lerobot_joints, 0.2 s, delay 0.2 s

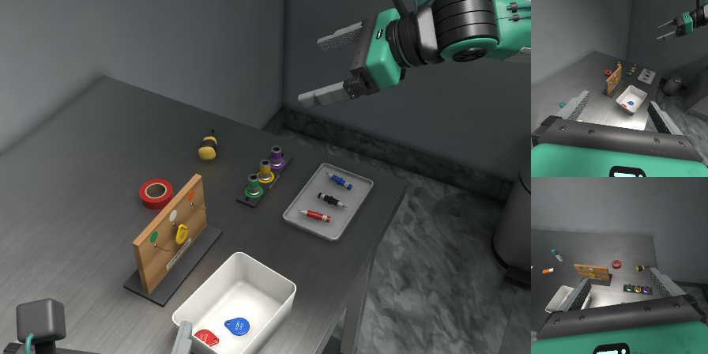R joints 78 103 -48 136 75 -64 -144, 464 -453 337, 85 -5 -53, 2 -99 13, 110. L joints 62 21 -27 114 -98 83 -9, 544 8 345, 22 -86 -46, -97 -20 -10, 110. Torso joints 557. Camera 330 257 823, 21 -69 -69, -96 -29 0
{"right_j1.pos": 78.1, "right_j2.pos": 102.8, "right_j3.pos": -48.4, "right_j4.pos": 136.4, "right_j5.pos": 74.9, "right_j6.pos": -64.2, "right_j7.pos": -143.6, "right_grip.pos": 100, "left_j1.pos": 62.3, "left_j2.pos": 21.0, "left_j3.pos": -27.4, "left_j4.pos": 114.3, "left_j5.pos": -97.9, "left_j6.pos": 82.6, "left_j7.pos": -8.6, "left_grip.pos": 100, "t1.pos": 556.8}

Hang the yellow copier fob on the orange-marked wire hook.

{"right_j1.pos": 74.4, "right_j2.pos": 86.9, "right_j3.pos": -58.3, "right_j4.pos": 134.2, "right_j5.pos": 57.6, "right_j6.pos": -72.1, "right_j7.pos": -126.5, "right_grip.pos": 100, "left_j1.pos": 62.3, "left_j2.pos": 21.1, "left_j3.pos": -27.3, "left_j4.pos": 114.3, "left_j5.pos": -97.9, "left_j6.pos": 82.6, "left_j7.pos": -8.5, "left_grip.pos": 100, "t1.pos": 557.1}
